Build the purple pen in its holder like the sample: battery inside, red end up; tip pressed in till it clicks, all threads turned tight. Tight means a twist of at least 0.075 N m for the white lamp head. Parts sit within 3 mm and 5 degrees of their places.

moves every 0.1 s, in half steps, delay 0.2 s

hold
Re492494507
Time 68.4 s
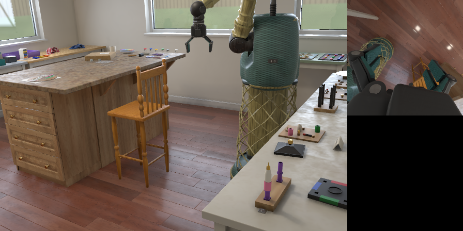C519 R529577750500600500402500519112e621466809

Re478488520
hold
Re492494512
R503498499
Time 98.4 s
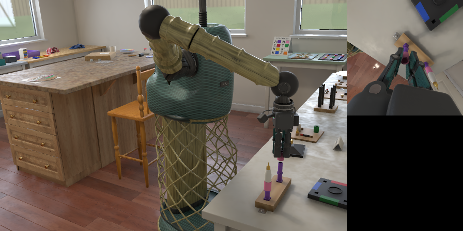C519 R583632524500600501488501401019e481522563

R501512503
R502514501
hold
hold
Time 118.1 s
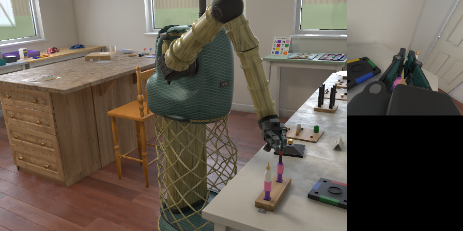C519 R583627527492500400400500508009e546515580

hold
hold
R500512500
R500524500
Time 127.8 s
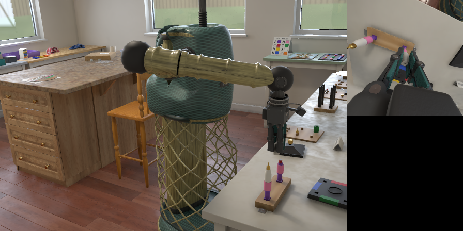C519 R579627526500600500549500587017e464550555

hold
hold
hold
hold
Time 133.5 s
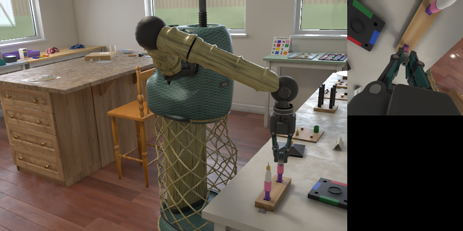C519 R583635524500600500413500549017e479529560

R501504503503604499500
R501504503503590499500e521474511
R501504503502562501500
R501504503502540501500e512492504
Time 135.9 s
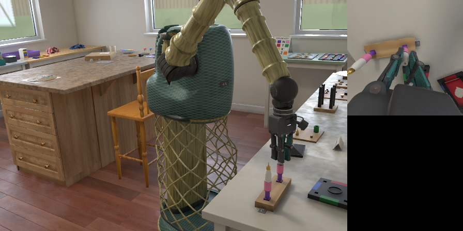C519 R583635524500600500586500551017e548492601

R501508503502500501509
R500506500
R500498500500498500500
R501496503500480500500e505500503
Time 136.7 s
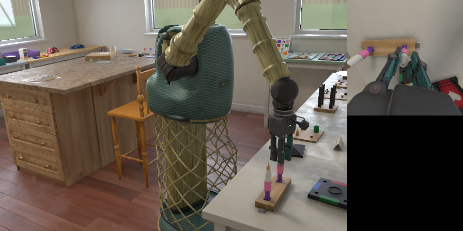C519 R583635524500600500569500573026e547492601

R498498499501386498500
R502498501500386500500e425506459
R502498501500386500500
R500498500501386498500
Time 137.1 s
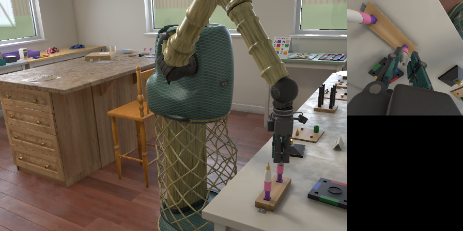C519 R583635524500600500490500600026e532492592

R500500500501388498500e425520454
R500500500501388498500
R502500501501386498500
R502500501500386500500e431534460
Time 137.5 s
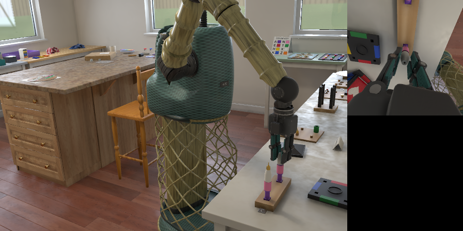C519 R583635524500600500417500556026e516496582

R500500500498386499500
R500500500501386498500
R500498500500386500500e440544464
R502498501500388500500
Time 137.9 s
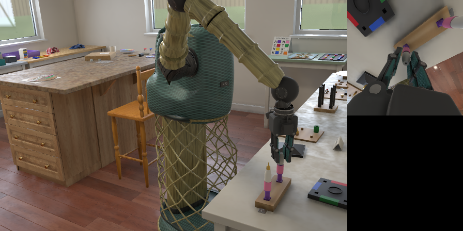C519 R583635524500600500404500472026e501504574

R501500503500388500500
R502500501500388500500e454544472
R499500502500388500500
R498500499501390498500
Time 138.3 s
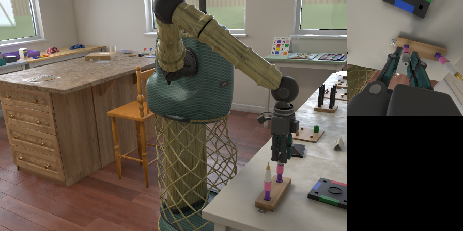C519 R583635524500600500460500408026e490514567

R501500503501392498500e465540480
R501500503500394500500
R502500501500394500500e474536484
R502498501500396500500
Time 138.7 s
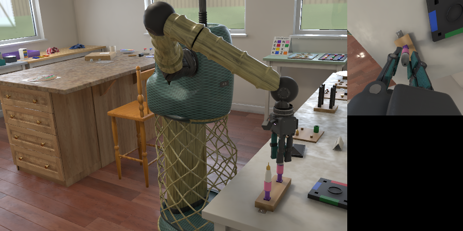C519 R583635524500600500542500409026e483522563

R500500500500396500500e477534488
R499500502500396500500
R499500502500396500500
R502498501500396500500e483528489
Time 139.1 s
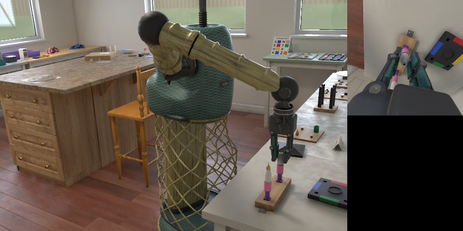C519 R583635524500600500595500467026e478530560

R502498501500396500500
R500502500501396498500
R500500500501402498500e480538490
R500498500500410500500e480538490
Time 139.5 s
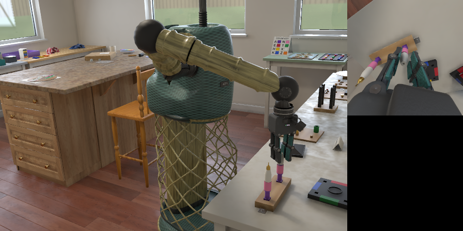C519 R583635524500600500589500545026e475535558

R500500500500434500500
R502500501500470500500
hold
hold
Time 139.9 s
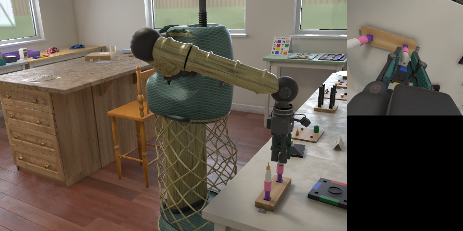C519 R583635524500600500550500587026e473540556

hold
R499500502500500500474
hold
hold
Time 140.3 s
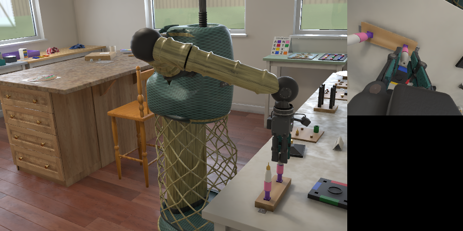C519 R583635524500600500549500587026e473540556

R502498501
R502498501500520500500
R500500500500554500500e501492503
R500500500498580499500
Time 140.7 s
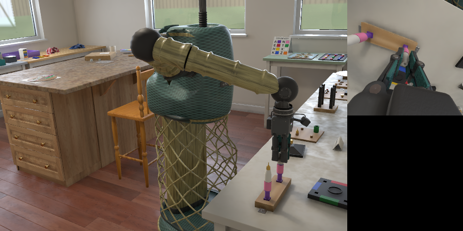C519 R583635524500600500551500586017e473540557

R499500502500594500500e506482505
R501500503499602502500e511482506
R501500503499604502500
R501500503502604501500e514476507
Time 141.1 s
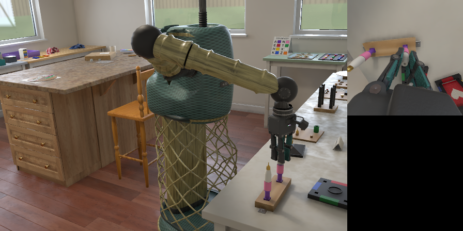C519 R583635524501600500592499539017e474536558

R501500503502604501500
R501500503502604501500e516474508
R501500503502604501500
R501500503502604501500e518474509
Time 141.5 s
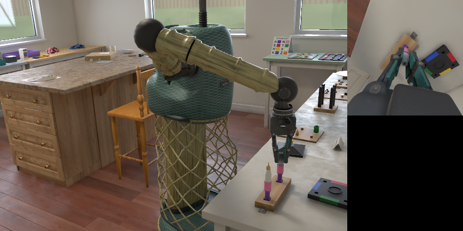C519 R583635524500600500592500461017e478530560

R501500503502604501500
R499500502502604501500e521470511
R501500503502604501500
R501500503502606501500e528468515
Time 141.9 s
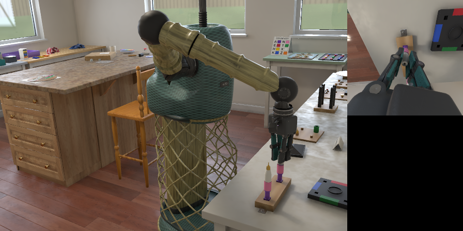C519 R583635524501600500536499407017e482524562

R501500503502608501500
R501500503502610501500e534466517
R501500503502610501500
R501502503502612501500
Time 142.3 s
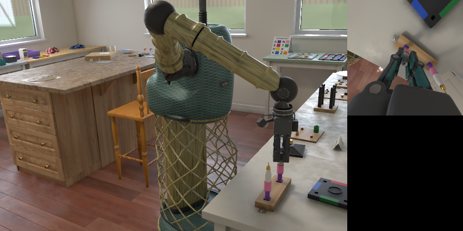C519 R583635524500600499456499410017e488515566

R501502503502614501500e547462527
R501502503502614501500
R501502503502614501500e552462529
R501502503502614501500
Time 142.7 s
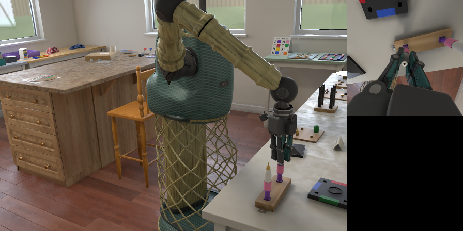C519 R583635524500600499403500475017e499506573

R501502503502614501500
R501502503502614501500e567468537
R501502503502614501500
R499502502502614501500e570476539
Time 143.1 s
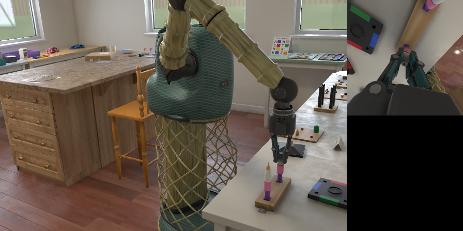C519 R583635524500600500419501559017e513498580

R499504502502614501500
R501504503501614503500e575486541
R500504504503614504500
R500504504504614502500
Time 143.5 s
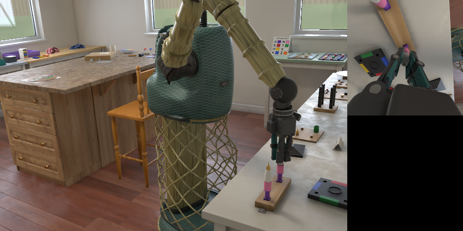C519 R583635524501600499494501600017e528493590

R500504504502608501500
R500504504501596503500e609508559
R501504503504574502500e613516561
R504504502501538503500
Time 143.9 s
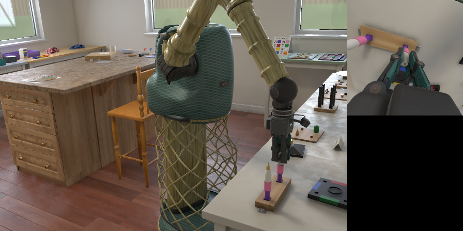C519 R582635524501600499570500571017e547492601

hold
hold
hold
hold
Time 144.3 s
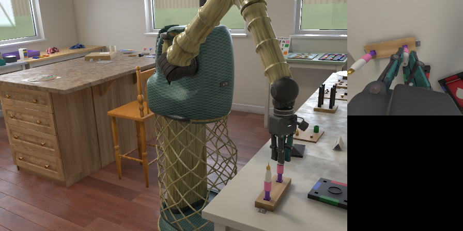C519 R583635524500600499586501551017e556493606

R503504504502498501510
R501504503502498501509
hold
hold
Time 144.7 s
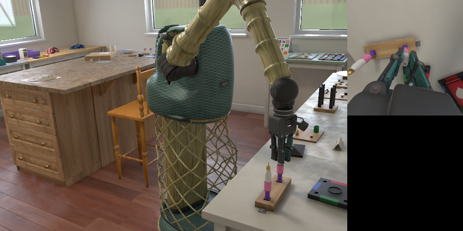C519 R583635524500600500586500551027e556494605

R501498503500496500500
R501498503500472500500e501500503
R500500500501440498500e486496493
R500500500501412498500
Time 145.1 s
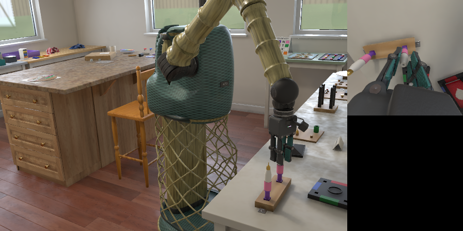C519 R583635524500600500584500554026e556494606

R498498499500396500500e433488463
R500498500500392500500
R502498501501390498500
R502498501501390498500e424500456
